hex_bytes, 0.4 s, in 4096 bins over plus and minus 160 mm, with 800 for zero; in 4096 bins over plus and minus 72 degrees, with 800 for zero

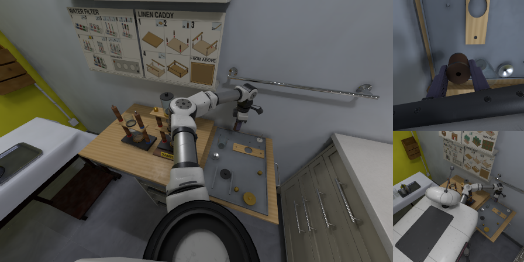R 246 550 558, 1 100 0, -13 1 -99, 37. Base. Head 4 47. Camera 672, 0 73 68, 100 0 0

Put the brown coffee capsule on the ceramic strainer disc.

BA9A538527FC7F3611B1F800800800800800
